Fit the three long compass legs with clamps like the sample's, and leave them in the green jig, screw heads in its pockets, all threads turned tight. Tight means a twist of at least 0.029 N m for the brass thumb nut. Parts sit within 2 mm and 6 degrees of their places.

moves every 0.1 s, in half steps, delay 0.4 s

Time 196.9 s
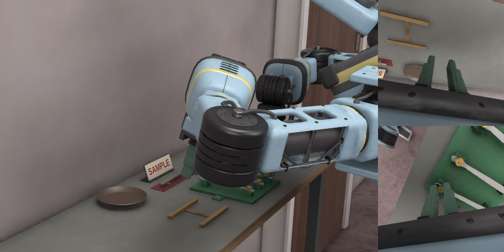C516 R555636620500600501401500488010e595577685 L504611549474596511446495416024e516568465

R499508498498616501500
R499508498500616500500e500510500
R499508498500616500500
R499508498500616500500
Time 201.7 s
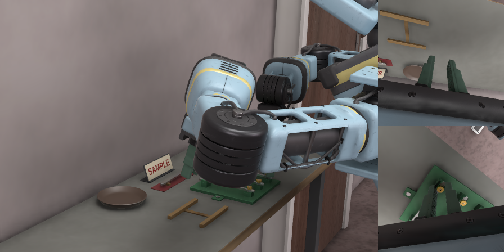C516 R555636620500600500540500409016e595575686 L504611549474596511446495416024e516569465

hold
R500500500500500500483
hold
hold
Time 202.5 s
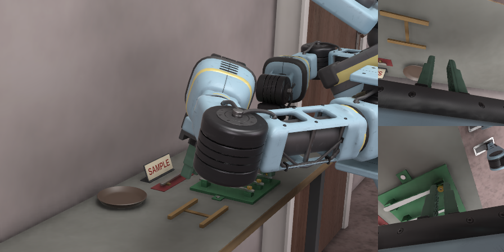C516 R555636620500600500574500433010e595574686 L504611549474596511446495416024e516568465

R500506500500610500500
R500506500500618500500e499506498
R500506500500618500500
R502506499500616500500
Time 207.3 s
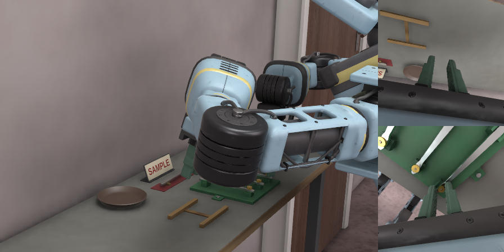C516 R555636620500600501448499585016e595582685 L504611549474596511446495416024e516568465

R500500500499384498500
R500500500499384498500
R500500500500384500500e499488498
R500500500500384500500
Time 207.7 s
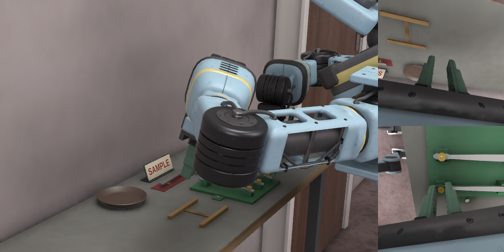C516 R555636620500600500401499517016e595579686 L504611549474596511446495416024e516569465

R500502500500384500500
R500502500502384499500
R500500500500384500500e498490497
R499500498500386500500
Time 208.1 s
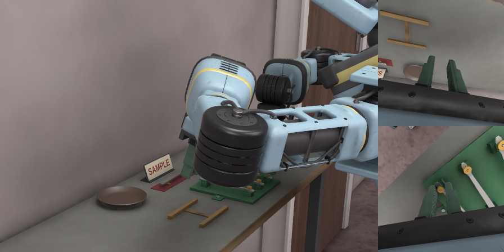C516 R555636620500600500423500436016e595578686 L504611549474596511446495416024e516568465

R500500500500386500500
R500500500500384500500
R500500500500394500500
R500500500500432500500e497488500
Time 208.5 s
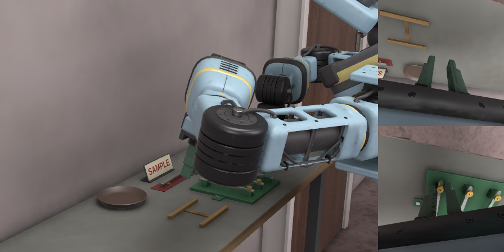C516 R555636620500600500499500400016e595576685 L504611549474596512446495416024e516568465

R500500500500474500500
hold
hold
R500500500500500500483
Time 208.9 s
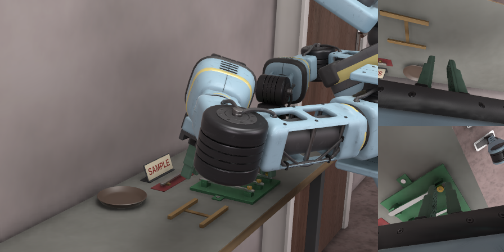C516 R555637619500600500570500429016e595575685 L504611549474596511446495416024e516568465

hold
hold
hold
R500500500500508500500
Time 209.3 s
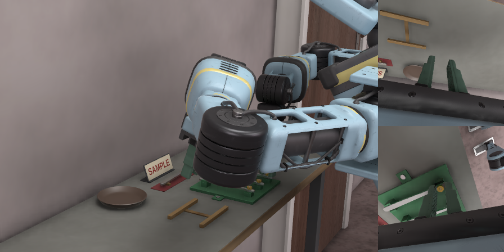C516 R555636620500600500574500433016e595574686 L504611549474596511446495416024e516569465

R500502500500548500500
R500504500500592500500
R500506500500612500500
R500506500500614500500
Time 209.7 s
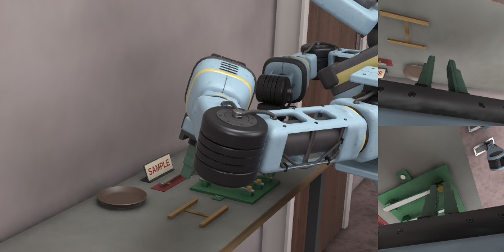C516 R555636620500600500574500432010e595574686 L504611549474596511446495416024e516569465

R500506500500616500500
R502506499500616500500
R502506499500616500500e501506502
R502506499498616501500
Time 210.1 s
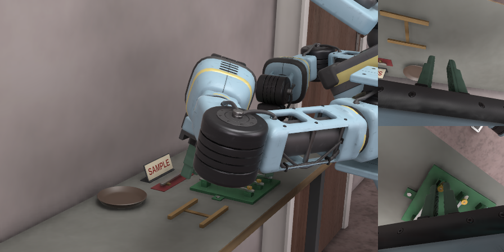C516 R555636620500600500517500401010e595575685 L504611549474596511446495416024e516569465

R502506499498614501500
R500506497497614500500
R500506497499616498500
R500506497500616500500
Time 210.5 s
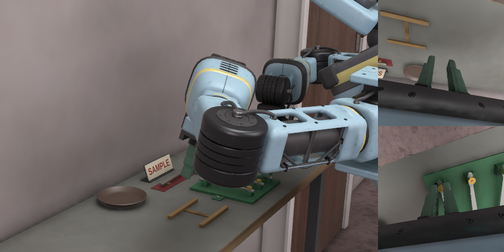C516 R555636620500600501435501424010e595577685 L504611549474596511446495416024e516569465

R500506497498616501500e502510499
R499506498498616501500
R499506498498616501500
R499506498500616500500
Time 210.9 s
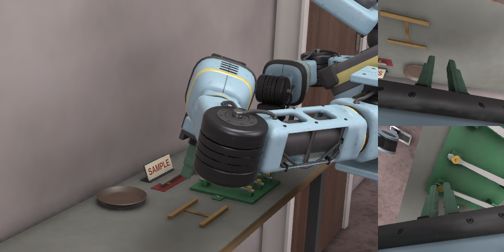C516 R555636620500600501400500499010e595579685 L504611549474596511446495416024e516569465

R499508498500616500500
R499508498501616502500
R497508500501616502500e502510499
R497508500498616501500e502508499
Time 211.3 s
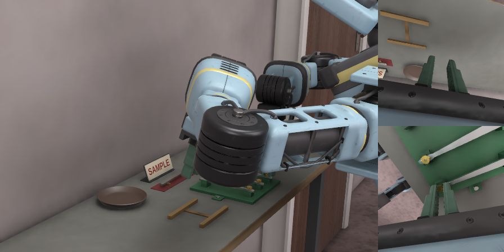C516 R555636620500600500434500575010e596581685 L504611549474596511446495416024e516568465

R497508500498614501500
R497508500500616500500
R498508501500618500500
R498508501501618502500
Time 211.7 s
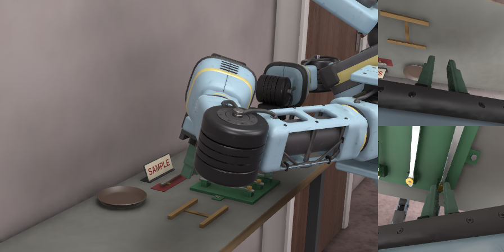C516 R555636620500600501514499599010e596584685 L504611549474596512446495416024e516568465

R498506501500616500500
R500504500500608500500
R501504502500568500500
R501504502500524500500
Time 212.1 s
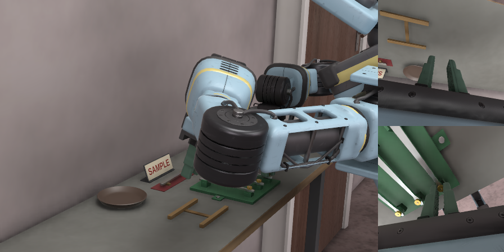C516 R555636619500600500584500554010e596587685 L504611549474596511446495416024e516568465

hold
hold
R500504500502500499510
R500504500502500499506
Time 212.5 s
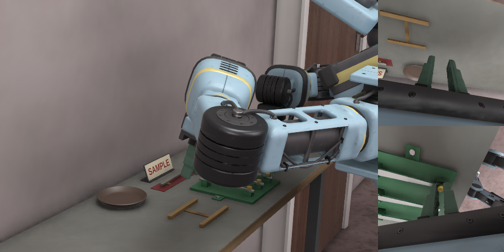C516 R555636619500600500600500495010e596590684 L504611549474596511446495416024e516568465

R500502500500500500500
hold
R500498500500474500500
R500496500500428500500e498480504
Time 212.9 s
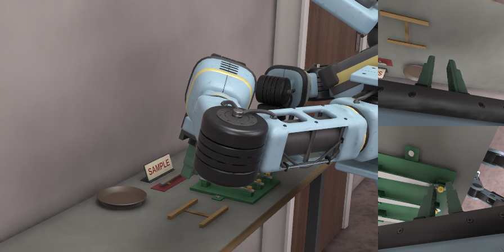C516 R555637619500600501600500494020e596590684 L504611549474596511446495416024e516568465

R500496500500396500500
R498498501500386500500
R500498500499384498500
R500500500500384500500
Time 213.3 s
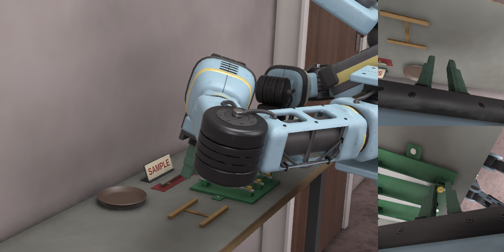C516 R555637619500600500600500509016e596590684 L504611549474596511446495416024e516568465

R500500500500384500500
R500500500500384500500e498482501
R500500500500386500500
R500500500500386500500
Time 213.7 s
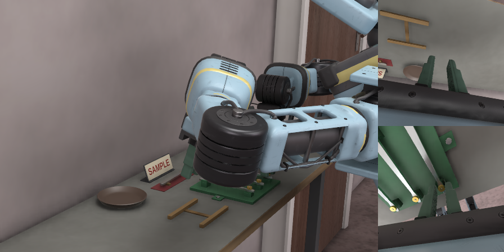C516 R555636619500600500560500580016e596586685 L504611549474596511446495416024e516568465

R500500500500384500500
R500500500500384500500
R500500500500386500500e498484501
R500500500500384500500
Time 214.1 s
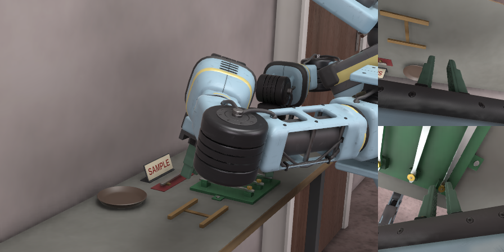C516 R555636619500600500478500598016e596583685 L504611549474596511446495416024e516568465

R500498500500384500500
R500500500502386499500
R500500500502384499500
R500500500499384498500
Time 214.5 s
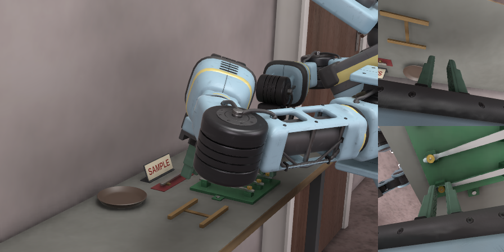C516 R555636620500600500412499547016e596581685 L504611549474596511446495416024e516568465

R498500501499384498500e500488500
R498502501500386500500
R500502500500384500500
R502502499500384500500
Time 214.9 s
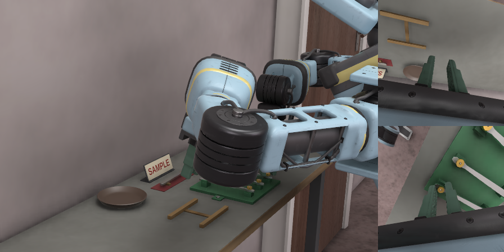C516 R555636619500600501407500463016e595579685 L504611549474596511446495416024e516568465

R500500500500384500500e497486500
R500500500500384500500
R500498500500386500500
R500498500500384500500
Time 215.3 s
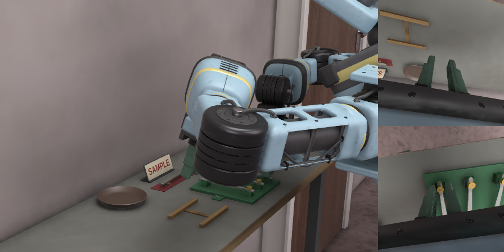C516 R555637620500600500467500406016e595578685 L504611549474596511446495416024e516568465

R500500500502410499500
R500502500502456499500
hold
R500500500
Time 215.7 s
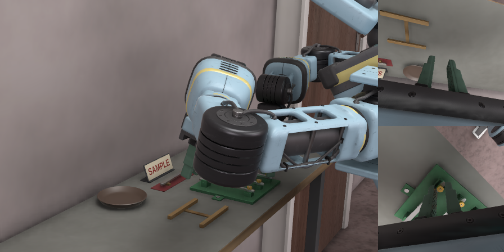C516 R555636620500600500550500414016e595576686 L504611549474596511446495416024e516568465

hold
R500500500498500501483
hold
R500500500
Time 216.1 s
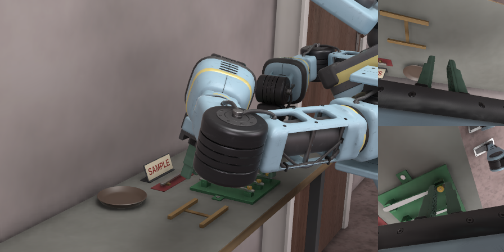C516 R555637620500600501574500433016e595575685 L504611549474596511446495416024e516568465

hold
R500502500502526499500
R500504500500572500500e499500498
R500504500500604500500
R500504500500614500500
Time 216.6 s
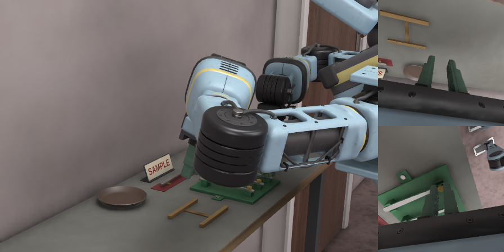C516 R555636620500600500574500433010e595576686 L504611549474596511446495416024e516568465

R500506500500616500500
R500506500500616500500
R500506500498618501500
R500506500498618501500e503508500
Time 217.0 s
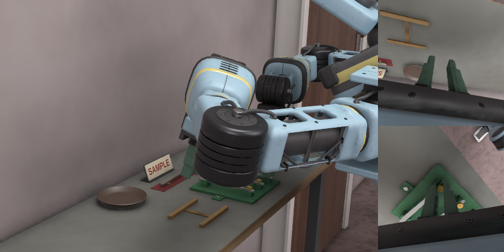C516 R555637620500600500537500407010e595576685 L504611549474596511446495416024e516568465

R500506500500616500500
R500506500500616500500
R500506500498616501500
R502506499498618501500
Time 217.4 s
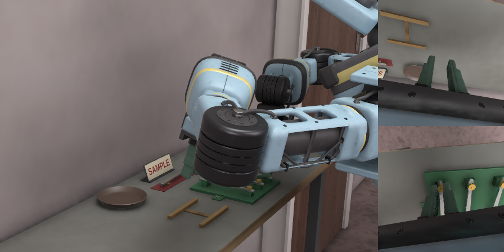C516 R555637620500600501454500411010e595578685 L504611549474596511446495416024e516568465

R500506500500616500500e500508500
R499506498500614500500
R499506498500616500500
R499506498500616500500
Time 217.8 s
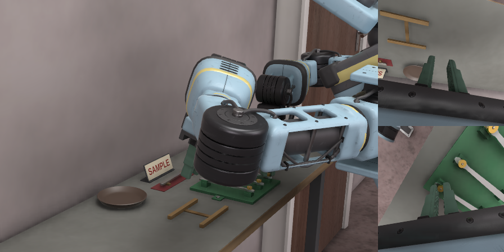C516 R555637620500600500403500477010e596580686 L504611549474596511446495416024e516568465

R499506498498616501500
R499506498500618503500
R500506500501618502500
R500506500500616500500e500512497
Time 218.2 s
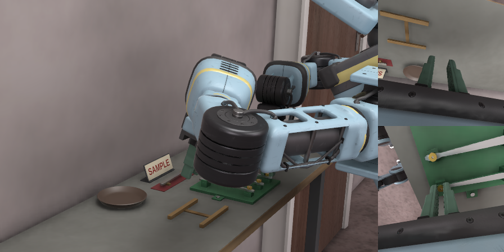C516 R555637620500600501419500559010e596582685 L504611549474596511446495416024e516568465

R500508500500616500500
R500508500500618500500
R500508500500616500500
R500508500500616500500
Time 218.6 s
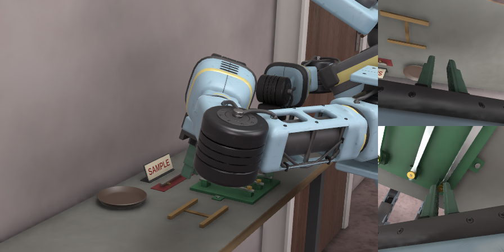C516 R555636620500600501492499600010e596585685 L504611549474596511446495416024e516568465

R500506500500616500500e502510499
R500504500500616500500
R500504500500590500500
R501502502500544500500
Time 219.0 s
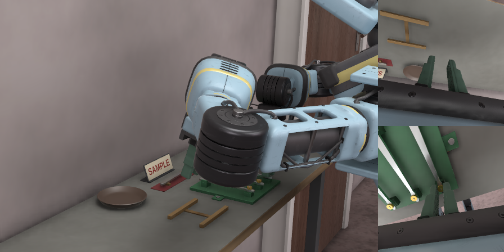C516 R555636619500600500571500571010e596588685 L504611549474596511446495416024e516568465

hold
hold
R500502500
R500504500500500500510
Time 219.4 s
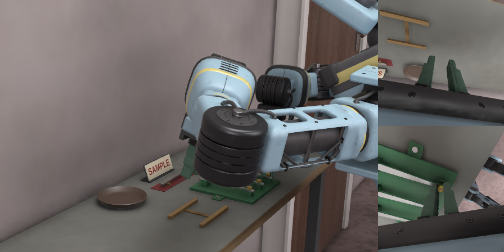C516 R555636619500600500600500500010e596590684 L504611549474596511446495416024e516568465

R500502500500500500506
R500502500
hold
R500498500500474500500
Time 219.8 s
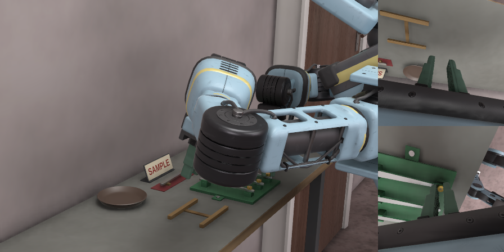C516 R555636620500600500600500494010e597590684 L504611549474596511446495416024e516568465

R500496500499430498500
R500496500499400498500
R500498500500388500500
R500498500500386500500
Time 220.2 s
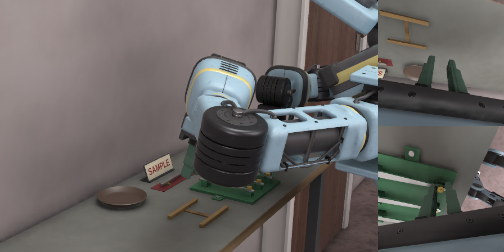C516 R555637620500600500600500494016e597591684 L504611549474596511446495416024e516568465

R500500500500388500500e498478504
R498500501500388500500
R498500501500388500500
R500500500500388500500
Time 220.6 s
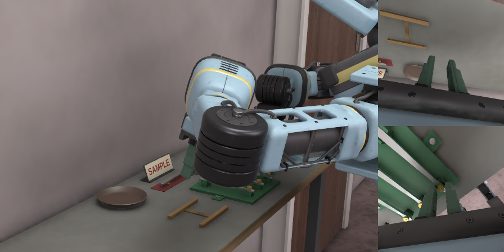C516 R555636620500600500583500556016e596589685 L504611549474596511446495416024e516568465

R500500500500388500500
R500500500500388500500
R500500500500388500500e498484501
R500500500500386500500
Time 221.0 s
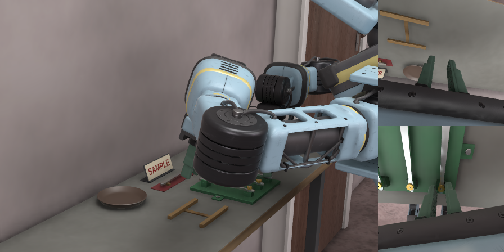C516 R555636620500600500513500599016e596585685 L504611549474596511446495416024e516568465

R500500500499388498500
R500500500499388498500
R500500500500388500500
R500500500500388500500e498484501
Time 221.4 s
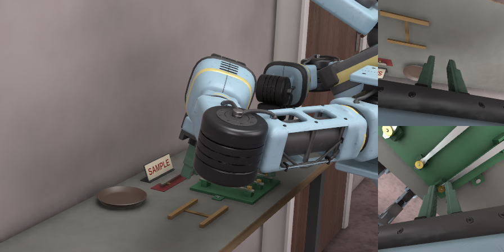C516 R555636620500600501435499576016e596583685 L504611549474596511446495416024e516568465

R500500500500388500500
R500500500500386500500
R500500500500388500500
R500500500500388500500
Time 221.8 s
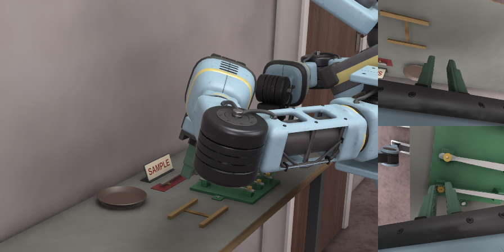C516 R555636620500600500400500502016e596581685 L504611549474596511446495416024e516568465

R500500500500386500500
R499500498502386499500e497488500
R500500500502388499500
R500500500500388500500
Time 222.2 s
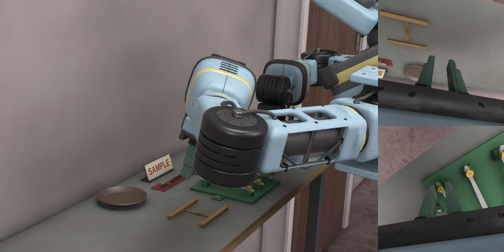C516 R555636620500600500432500427016e595579686 L504611549474596511446495416024e516569465

R500502500500388500500
R500500500500412500500e499490498
R500500500500456500500
hold
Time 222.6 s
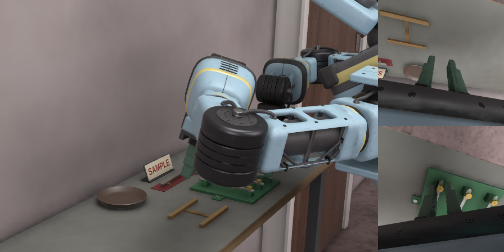C516 R555636620500600501510501401016e595577685 L504611549474596511446495416024e516568465

hold
hold
R500500500500500500483
hold
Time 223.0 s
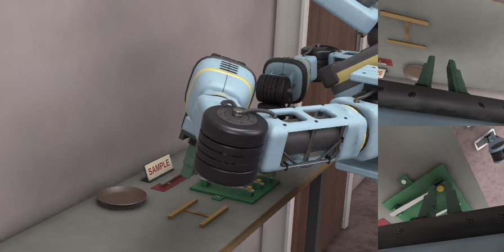C516 R555636620500600500565500424016e595575686 L504611549474596511446495416024e516568465

hold
hold
R500500500500492500500
R500500500500474500500
